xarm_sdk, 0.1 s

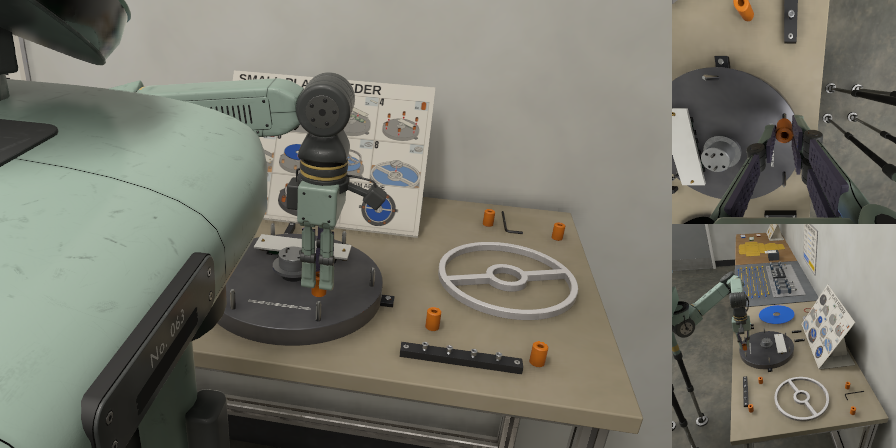R 550 -163 115, 0 0 -100, -100 1 0, 20. Base. Camera -221 -300 589, 88 13 -45, 17 -98 4
arm.set_servo_cartesian([549.6, -163.3, 115.1, -180.0, 0.2, -90.5])
arm.set_gripper_position(141)
base.move(0.0, 0.0, 0.0)

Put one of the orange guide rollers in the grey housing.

arm.set_servo_cartesian([549.7, -163.6, 107.1, -180.1, 0.3, -90.5])
arm.set_gripper_position(102)
base.move(0.2, 0.1, 0.0)
